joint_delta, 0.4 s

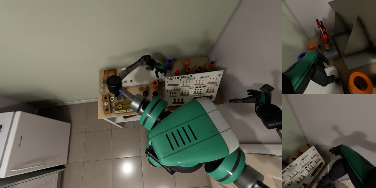R joints 23 133 38 130 130 -65 99, 328 -108 439, 16 52 -84, 87 -47 -13, 96, tips 15 -12 123, 21 106 124, 4 106 125, -13 107 122, -28 104 102. L joints 85 95 -94 102 129 -58 -43, 388 370 79, -22 -26 -94, -75 66 -1, 24, tips 15 -20 124, 15 -74 125, 6 -44 74, -10 -41 66, -21 -39 59. Torso joints 278. Base. Camera -104 110 1070, 24 28 -93, 59 -80 -9

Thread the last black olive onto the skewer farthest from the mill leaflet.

R503500504494504494497500t500500500 L479514480493510487397500t500500500i500500500m500500500r500500500l500500500 T496 B500500500
